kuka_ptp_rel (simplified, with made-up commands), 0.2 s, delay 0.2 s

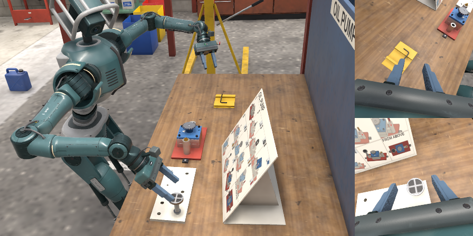R joints 123 103 -125 105 -103 45 7, 459 -533 978, 70 -1 -72, -1 -100 1, 76. L joints 109 73 -111 94 -50 59 -57, 502 304 1034, 28 -62 -73, -92 -40 0, 41. Torso joints 396. Base. Camera 679 -1374 1743, -18 84 -51, 98 17 -8

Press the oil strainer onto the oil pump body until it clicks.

R: PTP_REL {A1 -0.02, A2 0.12, A3 0.02, A4 0.01, A5 0.12, A6 -0.05, A7 -0.31}
R: GRIP(79.8)
L: PTP_REL {A1 2.06, A2 5.59, A3 0.01, A4 7.28, A5 -9.02, A6 -1.14, A7 13.06}
L: GRIP(49.9)
